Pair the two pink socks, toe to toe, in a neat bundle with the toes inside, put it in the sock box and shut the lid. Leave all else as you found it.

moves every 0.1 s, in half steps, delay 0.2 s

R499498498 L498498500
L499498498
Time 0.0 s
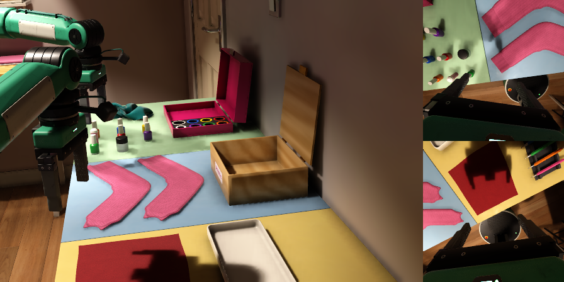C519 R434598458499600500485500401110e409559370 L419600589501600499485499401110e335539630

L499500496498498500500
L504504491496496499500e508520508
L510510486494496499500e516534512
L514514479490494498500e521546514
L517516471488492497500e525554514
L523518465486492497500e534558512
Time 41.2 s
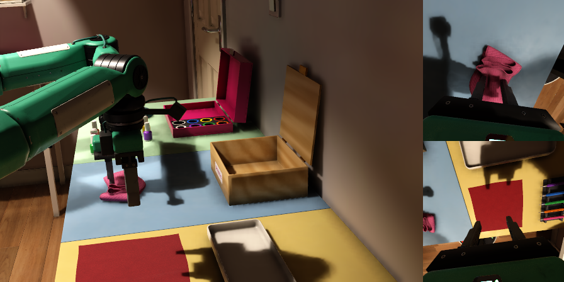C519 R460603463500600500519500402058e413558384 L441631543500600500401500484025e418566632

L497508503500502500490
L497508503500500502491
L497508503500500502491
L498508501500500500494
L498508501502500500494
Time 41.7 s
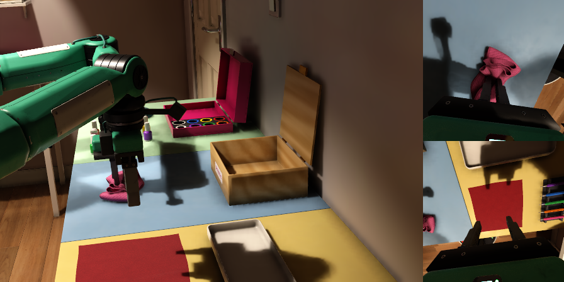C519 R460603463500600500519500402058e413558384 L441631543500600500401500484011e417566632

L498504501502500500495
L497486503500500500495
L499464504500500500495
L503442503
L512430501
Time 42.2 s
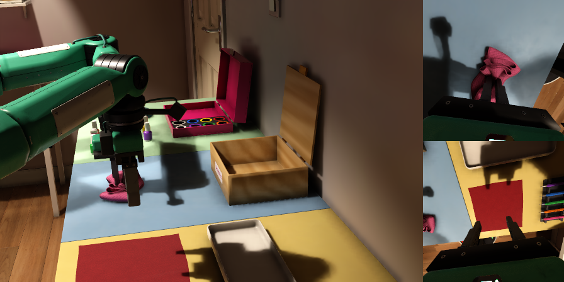C519 R461603463500600500519500402058e413558384 L441629543500600500401500485009e417564632

L526428502
L538430503e501466488
L538440503e501470488
L530454503e500476492
L516474504e501490494
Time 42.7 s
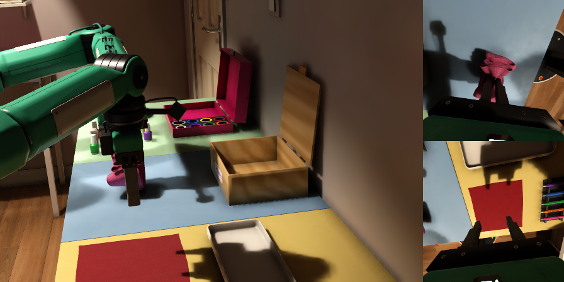C519 R461603463500600500519500402058e413558384 L447611543500600500401500485009e417555630

hold
hold
hold
hold
L498498501
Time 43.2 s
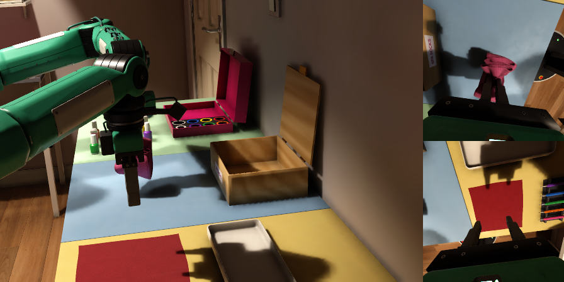C519 R461603464500600500519500402058e413557384 L451606543500600500401500485009e417554630

hold
hold
hold
R515488508502500490500 L528496505499500498500
R534478512503500480500 L557494510499500496500
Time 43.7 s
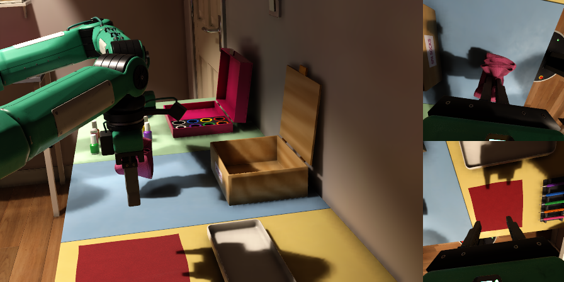C519 R461603463500600500519500402058e413557384 L451606543500600500401500485009e417554630

R549468518505500472500 L582494512498498493500
R558464523506502468503 L594492513496500491500e512504478
R562460524506502467500 L601490515496500491500e513502474
R564460524507500465500 L605490516497500489500e513502470
R562460524507500465500 L603490515499500489500
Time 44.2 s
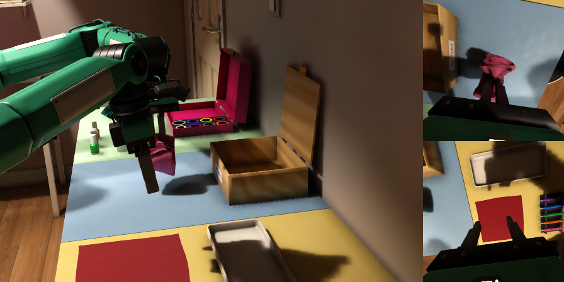C519 R473596467521598504519500402061e415556386 L470605546505600498401504484009e419555625

R563458522507500465500 L605490516499500489500
R565456522507500465500e511490513 L605490516497500489500
R564456524507500465500 L603490515497500489500
R560456525507500465500 L603490515497500489500
R560458523507502465500 L601494515499500489500e521506423
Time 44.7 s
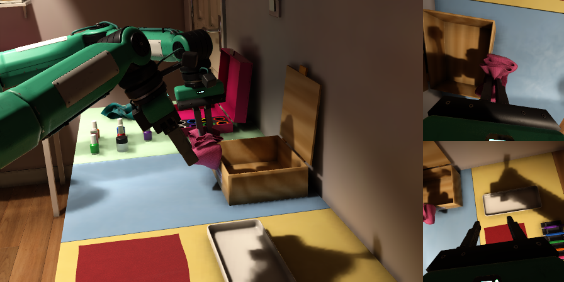C519 R491586473551586509519500402061e417554389 L499603549512599495402511484009e424557614

R561456521507502465500 L592512512499500489500
R560454523507500465500 L578534511498500491500
R560454523507500465500 L548560508
R560456523507500465500 L519576505
R560454523507500465500 L494578501500500502500
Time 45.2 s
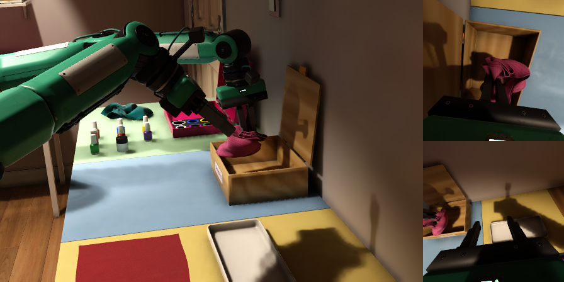C519 R508574479575565513518500402061e421554392 L523607553518598493403517484009e429563596

R558454523507500465500 L478566499498500508500
R556454522507500465500 L466550496497500514500e500522498
R552454521506502467500e514508512 L460538494496500516500e501518496
R543462519505502472500 L476528498497500512500
R534470514503500478500 L488530499498500510540
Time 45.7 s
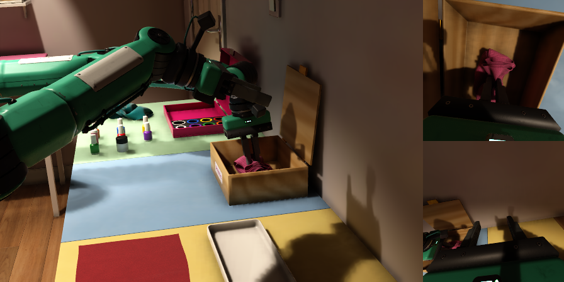C519 R525563484591537516517500402061e426556398 L520625552512599492402510483009e429571598

R520484509503500486500 L498520501499500504540
L498512500500500502536
hold
L498504501
L500480502
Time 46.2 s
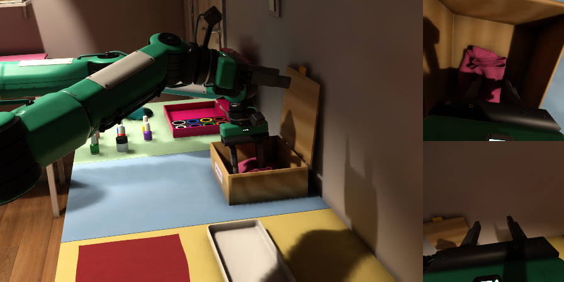C519 R531558487596524517517500401061e428557400 L518629552507599490402506483053e429573596

L500450502
L500422502
R495494505 L495406505
R500496527 L484408525e496452517
R506502553 L474424547
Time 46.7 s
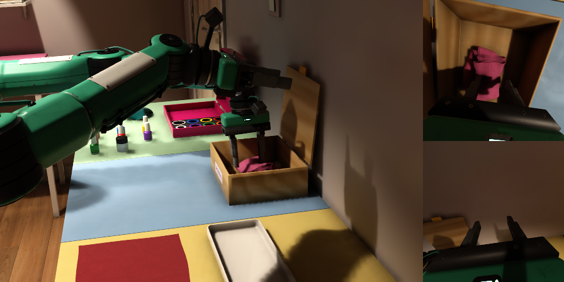C519 R531558487596524517517500401061e428557400 L519617552507599490402505483053e429566595

R511506581 L461452573
R514506594 L450474587
R513504598 L446482594500500500500e465492607
R511502597 L444484593e459492601
R511504597 L444484593e457494592
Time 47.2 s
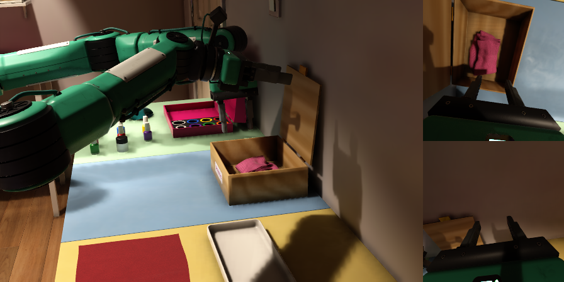C519 R534560505596524517517500401061e438556416 L510603568507599490402506483053e422559619

R512506600 L445484591
R514508600 L445484591
R513506598 L447486588
R512504596 L455486575
R512504592 L465490557
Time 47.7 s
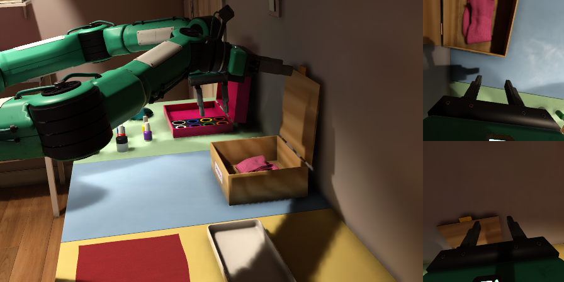C519 R539562531596524516517500401061e447556440 L495599593508599491402506483053e409558644

R510504577 L480494530e486496517
R507502557
R502500527
hold
R499498496
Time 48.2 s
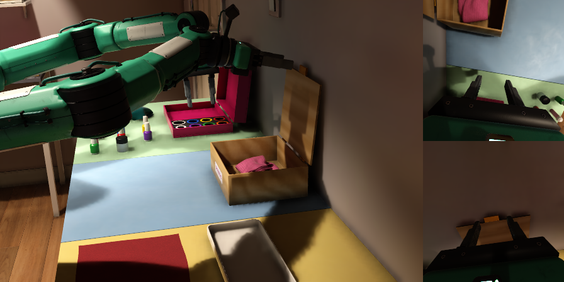C519 R542563552596524516517500401061e449556459 L490598603507599490402505483053e404558650

hold
hold
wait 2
R497496495
L499498496
hold
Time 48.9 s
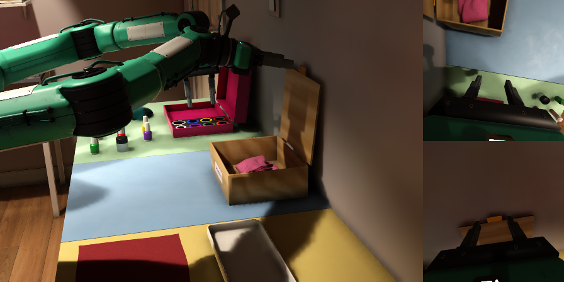C519 R542563552596524517517500401061e449556459 L490598603507599491402505483053e404558650

hold
hold
R511504499
R525508500500500500497
R531512501
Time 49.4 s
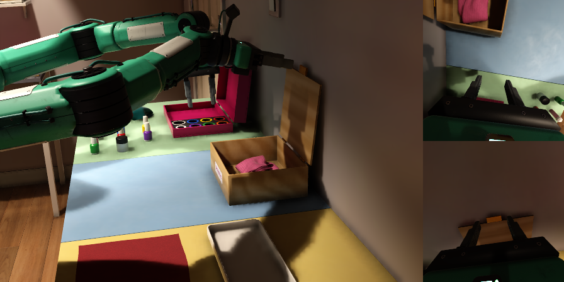C519 R543563552596524517517500401061e449556459 L490598603507599491402505483053e404558650

R528512503500500500497
R526510502 L496496499
R525508500
R515504499
L499498498
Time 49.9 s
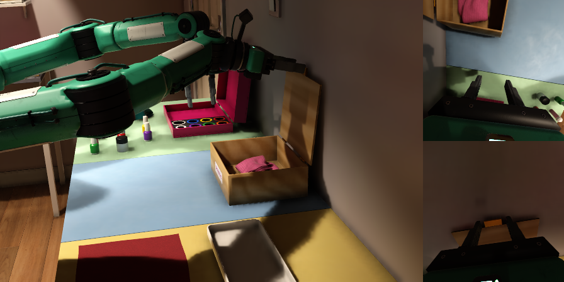C519 R551567553596524516517500401057e450558464 L490598603507599491402505483053e404558650

hold
R497496497500500500497
hold
R498498500500500500497
R499498498502500500497
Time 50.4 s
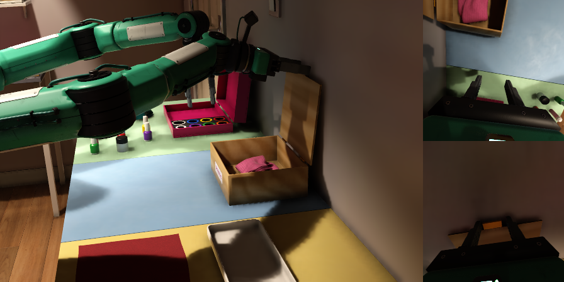C519 R552567553596524516517500401054e450558465 L490598603507599491402505483053e404558650

R499498498502500500497
R499498498500500500497
R497498497500500500497
R497498497500500500497
R499498498500500500497
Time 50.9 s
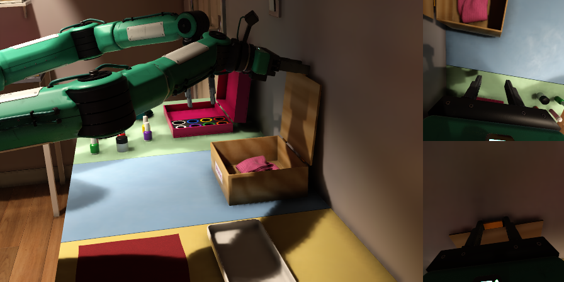C519 R552567553596524517517500401047e450559465 L490598603507599491402505483053e404558650

R499498498500500500497
hold
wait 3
R467498490
R435498486499500504500
R414506481499500506500
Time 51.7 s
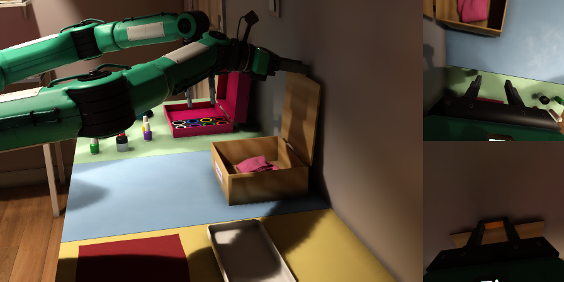C519 R551567553596524517517500401044e450558463 L490598603507599490402505483053e404558650

R406514481498500508500
R402528480498500508500
R404538480500500508500
R412550482500500510500
R416560483498500510500
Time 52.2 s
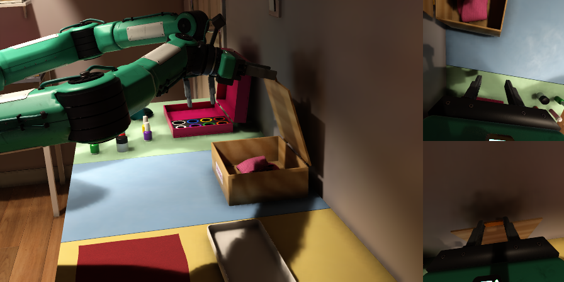C519 R528571549594529516517500401044e449557450 L489598603507599490402505483053e404558650

R421570485498500510500
R431576487498500508500
R439584489498500508500
R447590491500500510500
R457592491500500510500
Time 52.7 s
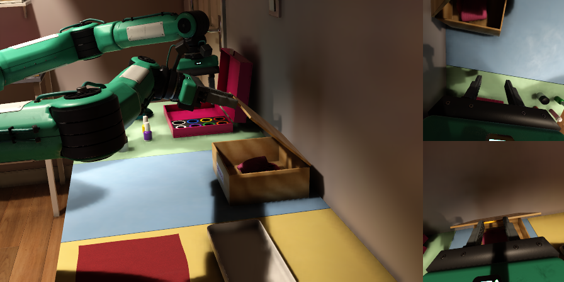C519 R505590545592536516517500401044e449564444 L490598603507599491402505483053e404558650

R469588492498500508500
R479574495499500506500
R486558497499500504500
R490542498499500504500
R494528499
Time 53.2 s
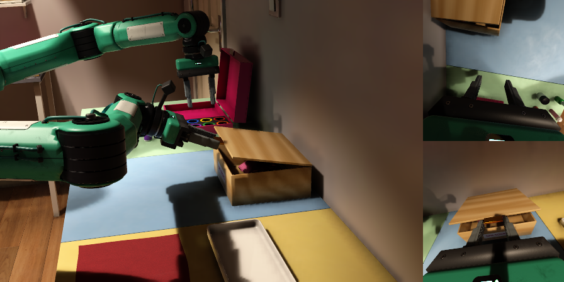C519 R498612544589542515517500401044e449574443 L490598603507599491402505483053e404558650

R496514499
hold
hold
hold
hold
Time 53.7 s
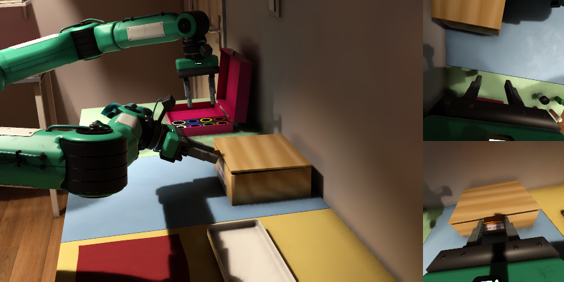C519 R497616544589543515517500401044e449576444 L490598603507599491402505483053e404558650

hold
R496496501
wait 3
R498498500500498500526
hold
R499498498
hold
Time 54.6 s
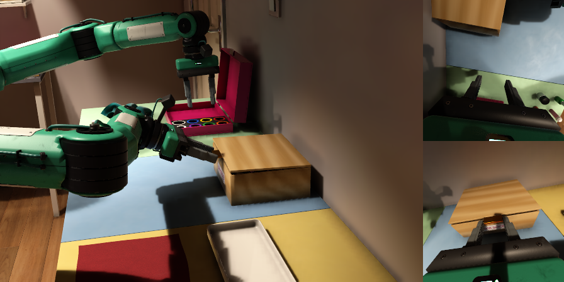C519 R497616544589544515517500401065e449576444 L490598603507599491402505483053e404558650

R487496495500500500506
R467490492
R447480489500500500506e498502491
R435470488
R429460487500502500505
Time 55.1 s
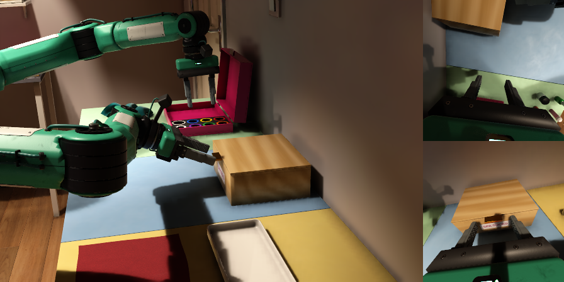C519 R492614543589544516517500402082e449576442 L490598603507599490402505483053e404557650

R429452487
R437450489500500500503e501466502 Le503502495
R450458492e500450502
R467470494e499454504
hold
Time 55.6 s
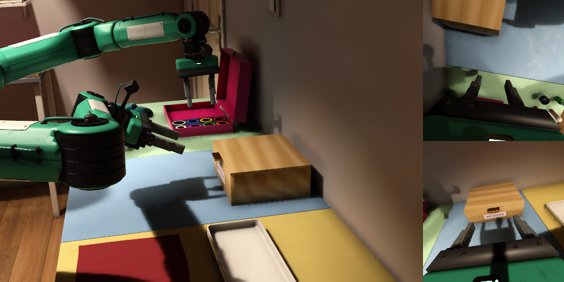C519 R475603540589544516517500402090e449568442 L490598603507599491402505483053e404558650

hold
hold
hold
hold
hold
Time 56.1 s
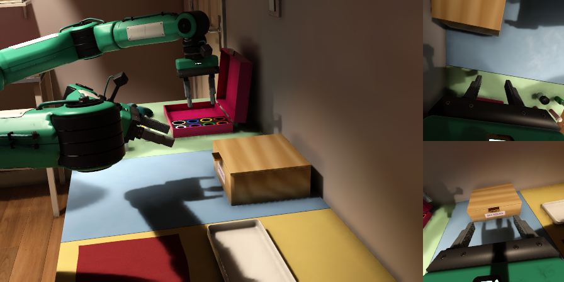C519 R473601540589544515517500401090e449565443 L490598603507599491402505483053e404557650

hold
hold
hold
hold
hold
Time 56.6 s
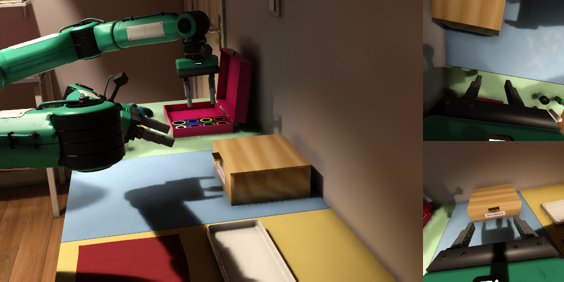C519 R472601540589544515517500401090e449565443 L490598603507599491402505483053e404557650

hold
hold
hold
hold
hold
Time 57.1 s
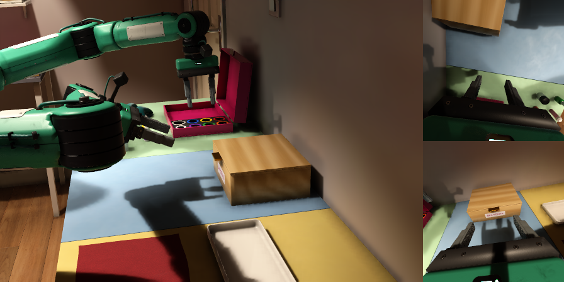C519 R472601540589544515517500401090e449565443 L490598603507599491402505483053e404557650

done
